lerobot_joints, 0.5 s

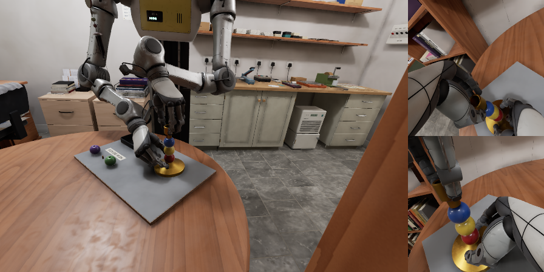R joints 12 17 -56 83 -14 -24 104, 538 46 43, 8 74 -66, 99 -13 -3, 27, tips 13 20 134, 17 79 136, 7 47 79, -11 44 70. L joints 25 7 -53 99 -14 -113 94, 539 51 163, 0 0 -100, -73 -68 0, 28, tips 15 -29 134, 25 -73 135, 7 -73 135, -11 -44 71. Torso joints 857. Base. Camera 1071 120 392, -90 8 -43, 5 100 6
{"right_j1.pos": 11.7, "right_j2.pos": 17.1, "right_j3.pos": -55.5, "right_j4.pos": 83.3, "right_j5.pos": -14.3, "right_j6.pos": -24.1, "right_j7.pos": 103.7, "right_grip.pos": 26, "right_thumb_x.pos": 13.5, "right_thumb_y.pos": 19.5, "right_thumb_z.pos": 134.2, "right_index_x.pos": 16.9, "right_index_y.pos": 79.2, "right_index_z.pos": 135.5, "right_middle_x.pos": 6.8, "right_middle_y.pos": 47.2, "right_middle_z.pos": 78.9, "right_ring_x.pos": -10.7, "right_ring_y.pos": 43.8, "right_ring_z.pos": 69.8, "left_j1.pos": 25.1, "left_j2.pos": 6.7, "left_j3.pos": -53.1, "left_j4.pos": 98.9, "left_j5.pos": -14.0, "left_j6.pos": -113.2, "left_j7.pos": 94.1, "left_grip.pos": 27, "left_thumb_x.pos": 15.0, "left_thumb_y.pos": -28.6, "left_thumb_z.pos": 134.0, "left_index_x.pos": 25.1, "left_index_y.pos": -73.3, "left_index_z.pos": 135.1, "left_middle_x.pos": 7.0, "left_middle_y.pos": -72.9, "left_middle_z.pos": 135.3, "left_ring_x.pos": -11.1, "left_ring_y.pos": -43.6, "left_ring_z.pos": 71.5, "t1.pos": 857.2, "forward.pos": 0.0, "left.pos": 0.0, "turn_left.pos": 0.0}

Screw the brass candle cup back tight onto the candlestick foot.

{"right_j1.pos": 11.6, "right_j2.pos": 16.6, "right_j3.pos": -55.3, "right_j4.pos": 82.5, "right_j5.pos": -14.8, "right_j6.pos": -24.0, "right_j7.pos": 103.6, "right_grip.pos": 25, "right_thumb_x.pos": 13.6, "right_thumb_y.pos": 22.0, "right_thumb_z.pos": 134.2, "right_index_x.pos": 15.9, "right_index_y.pos": 79.4, "right_index_z.pos": 135.6, "right_middle_x.pos": 6.8, "right_middle_y.pos": 47.2, "right_middle_z.pos": 78.6, "right_ring_x.pos": -10.7, "right_ring_y.pos": 43.2, "right_ring_z.pos": 69.2, "left_j1.pos": 25.3, "left_j2.pos": 11.2, "left_j3.pos": -55.2, "left_j4.pos": 103.1, "left_j5.pos": -10.8, "left_j6.pos": -108.0, "left_j7.pos": 88.1, "left_grip.pos": 22, "left_thumb_x.pos": 15.0, "left_thumb_y.pos": -33.1, "left_thumb_z.pos": 133.2, "left_index_x.pos": 26.2, "left_index_y.pos": -70.1, "left_index_z.pos": 135.2, "left_middle_x.pos": 7.0, "left_middle_y.pos": -70.9, "left_middle_z.pos": 134.4, "left_ring_x.pos": -11.1, "left_ring_y.pos": -43.6, "left_ring_z.pos": 70.8, "t1.pos": 856.0, "forward.pos": 0.0, "left.pos": 0.1, "turn_left.pos": 0.0}
